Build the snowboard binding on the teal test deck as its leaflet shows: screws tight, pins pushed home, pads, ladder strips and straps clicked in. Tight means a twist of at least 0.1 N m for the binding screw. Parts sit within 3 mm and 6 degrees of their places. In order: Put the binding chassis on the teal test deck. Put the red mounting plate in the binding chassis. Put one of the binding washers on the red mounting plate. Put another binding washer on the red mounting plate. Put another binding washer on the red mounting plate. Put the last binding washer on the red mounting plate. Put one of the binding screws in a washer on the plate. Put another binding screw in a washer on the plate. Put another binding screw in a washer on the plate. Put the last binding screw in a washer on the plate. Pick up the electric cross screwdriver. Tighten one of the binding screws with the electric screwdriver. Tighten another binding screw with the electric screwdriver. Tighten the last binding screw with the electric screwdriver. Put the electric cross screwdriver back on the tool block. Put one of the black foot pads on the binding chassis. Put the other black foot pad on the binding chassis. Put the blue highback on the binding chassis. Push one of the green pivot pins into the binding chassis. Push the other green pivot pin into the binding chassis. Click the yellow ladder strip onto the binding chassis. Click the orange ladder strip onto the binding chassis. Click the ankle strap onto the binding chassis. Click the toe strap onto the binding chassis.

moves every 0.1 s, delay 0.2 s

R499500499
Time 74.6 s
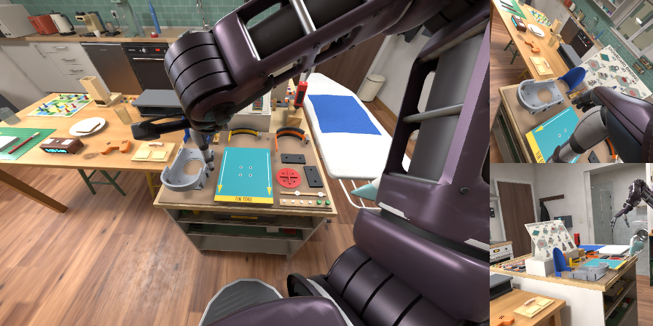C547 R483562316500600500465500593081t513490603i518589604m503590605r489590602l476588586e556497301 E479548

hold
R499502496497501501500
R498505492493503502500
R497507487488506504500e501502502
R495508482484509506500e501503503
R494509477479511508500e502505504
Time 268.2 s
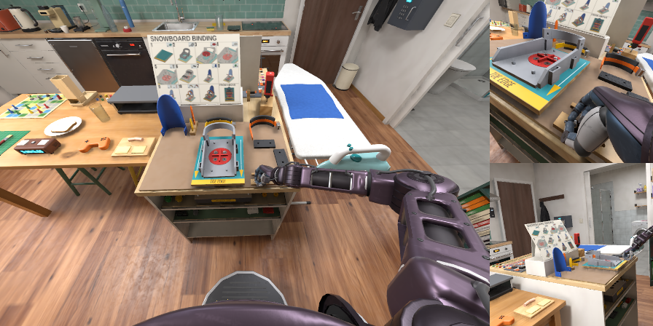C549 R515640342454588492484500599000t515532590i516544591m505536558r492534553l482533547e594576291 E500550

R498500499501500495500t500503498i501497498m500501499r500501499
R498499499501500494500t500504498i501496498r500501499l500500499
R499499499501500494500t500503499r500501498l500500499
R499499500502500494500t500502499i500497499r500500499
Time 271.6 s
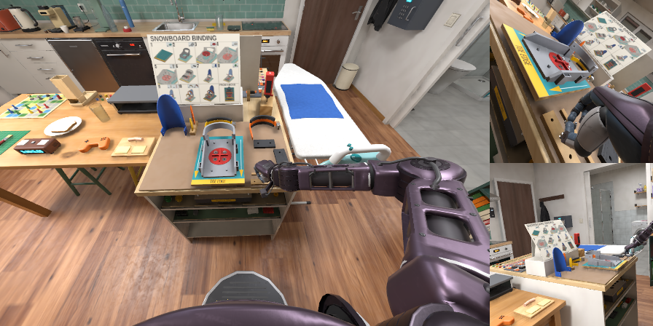C549 R519633343495598520450480584000t515531590i516544592m505537557r492535551l482534546e593569294 E500550

R504499499509490494500
R504500499508490494500e504497497
R504500499508490493500e504497497
R504500499509490493500e505498496
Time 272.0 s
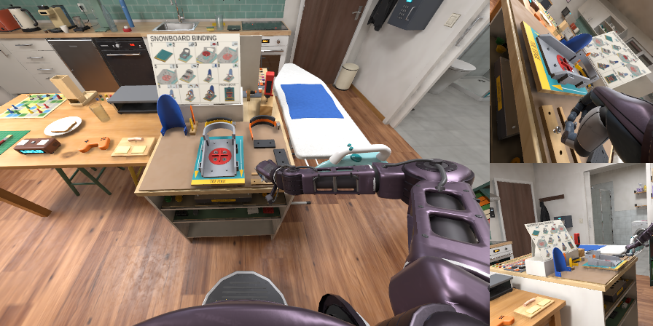C549 R521632343501595532436476573000t515531590i516544592m505537557r492535551l482534546e595568292 E500550

R504500499509491494500
R504500499508491494500
R504501498508490493500
R503501499509490493500
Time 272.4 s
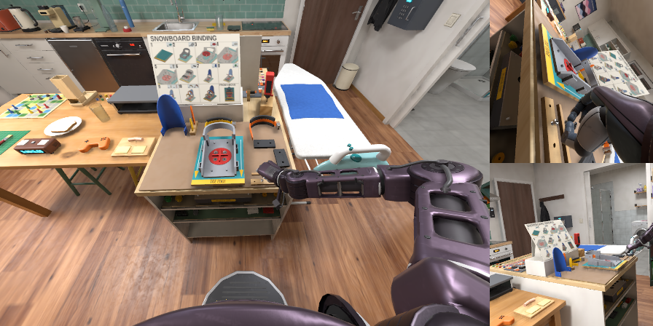C549 R524632343504589544424474560000t515531590i516544592m505537557r492535551l482534546e596568291 E500550

R503501499509490493500
R503501499509490493500
R504501499508490494500
R504501499509490494500
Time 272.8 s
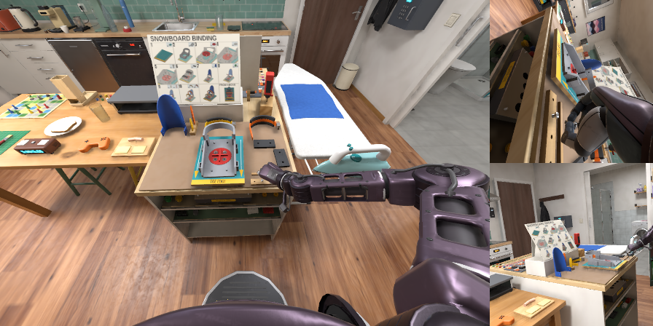C549 R525633343506583556414476544000t515531590i516544592m505537557r492535551l482534546e598568289 E500550

R503502498509490493500
R502503498508491493500
R502503499508491493500
R502503499509490494500
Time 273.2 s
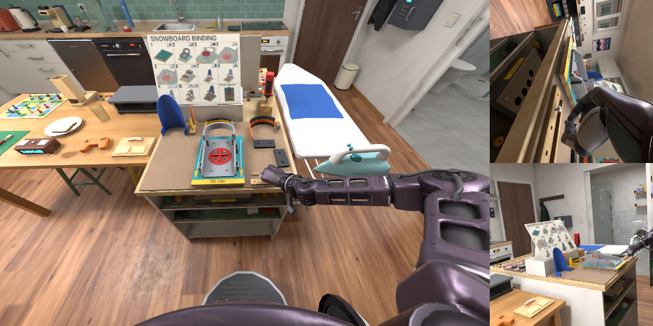C549 R527633343504574567406480528000t515531590i516544592m505537557r492535551l482534546e600569287 E500550

R502503498509490494500
R501504498509490493500
R500504499508491493500e501502498
R500504499507492494500e501502498
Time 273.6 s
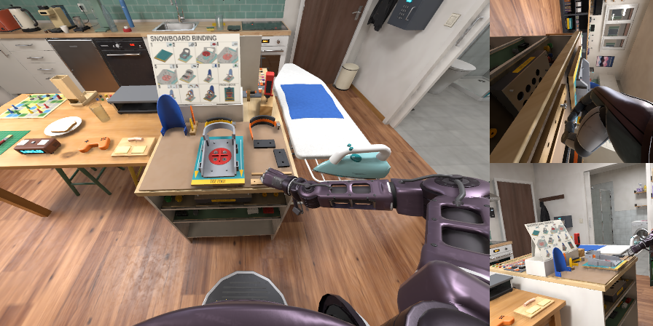C549 R528634343501565576402487512000t515531590i516544592m505537557r492535551l482534546e602571284 E500550

R499503499506493496500e501502498
hold
R500500499501499499500
hold
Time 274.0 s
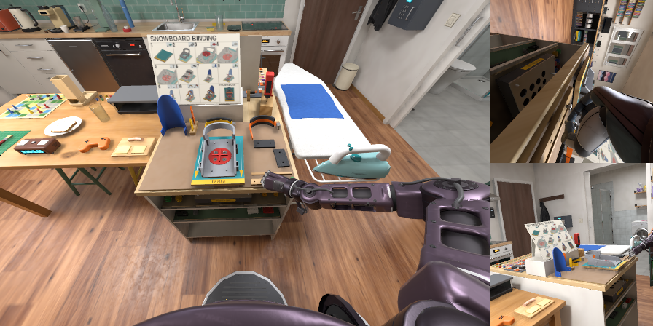C549 R529636343496556583400495499000t515531590i516544592m505537557r492535551l482534546e602572283 E500550

hold
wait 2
R498499500
hold
R499499500
